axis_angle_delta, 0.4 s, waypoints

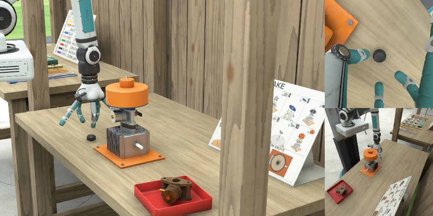R 380 138 817, 0 0 -100, 1 100 0, 63, tips 0 -39 146, 112 -37 129, 24 32 147, -23 32 146, -113 -37 129. Base. Camera 31 -1671 1395, 32 91 -28, 94 -33 0

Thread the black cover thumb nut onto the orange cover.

position: -0.1 0.1 -1.6; rotation: -0.58 -0.81 0.06 0.3; gripper: 6.0; thumb: 0.0 0.2 0.0; index: -0.1 0.0 0.0; middle: -0.2 -0.2 0.0; ring: 0.1 -0.2 0.0; little: 0.0 0.0 0.0
base: 0.0 0.0 0.0
